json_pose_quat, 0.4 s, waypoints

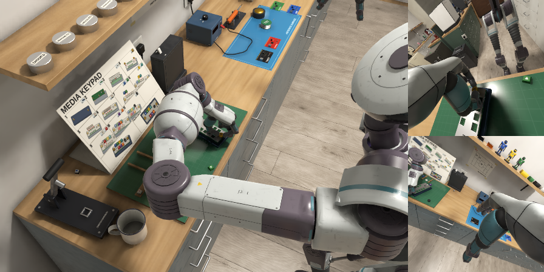R 327 -561 405, 0 0 -100, 100 -9 0, 119, tips 21 -14 152, 30 130 154, 6 130 155. L 580 -138 40, 0 -2 -100, 93 37 -1, 3, tips 24 -41 133, 27 -74 135, 9 -56 78. Camera 262 696 1097, 27 -58 -77, -90 -43 1
{"right": {"position": [0.327, -0.561, 0.405], "rotation": [0.000, 0.739, 0.674, 0.000], "gripper": 0.119, "thumb": [0.021, -0.014, 0.152], "index": [0.030, 0.130, 0.154], "middle": [0.006, 0.130, 0.155]}, "left": {"position": [0.580, -0.138, 0.040], "rotation": [0.004, 0.561, 0.828, -0.007], "gripper": 0.003, "thumb": [0.024, -0.041, 0.133], "index": [0.027, -0.074, 0.135], "middle": [0.009, -0.056, 0.078]}}

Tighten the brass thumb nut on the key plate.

{"right": {"position": [0.326, -0.561, 0.405], "rotation": [0.000, 0.739, 0.674, 0.001]}, "left": {"position": [0.576, -0.138, 0.040], "rotation": [0.000, 0.793, 0.609, -0.001], "gripper": 0.000, "thumb": [0.025, -0.047, 0.131], "index": [0.027, -0.070, 0.133]}}
